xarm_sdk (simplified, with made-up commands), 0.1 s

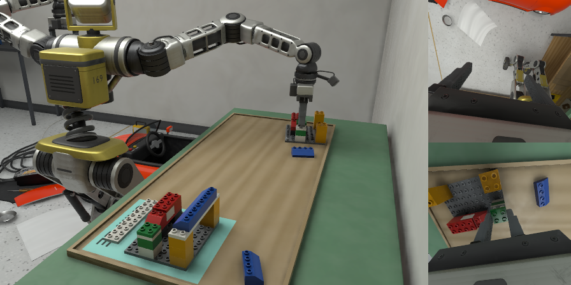R 192 -666 907, 0 0 -100, -98 -19 0, 31. L 288 364 1073, 0 0 -100, 0 -100 0, 110. Base. Camera -951 -834 1272, 86 36 -37, 38 -92 0
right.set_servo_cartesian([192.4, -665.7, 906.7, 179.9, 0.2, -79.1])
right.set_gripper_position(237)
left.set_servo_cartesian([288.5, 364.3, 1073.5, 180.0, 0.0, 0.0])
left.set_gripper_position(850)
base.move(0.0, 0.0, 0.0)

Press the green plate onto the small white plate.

right.set_servo_cartesian([193.4, -665.6, 905.1, 180.0, 0.1, -79.1])
right.set_gripper_position(0)
left.set_servo_cartesian([288.4, 364.2, 1073.5, 180.0, 0.0, 0.0])
base.move(-0.1, 0.0, 0.0)
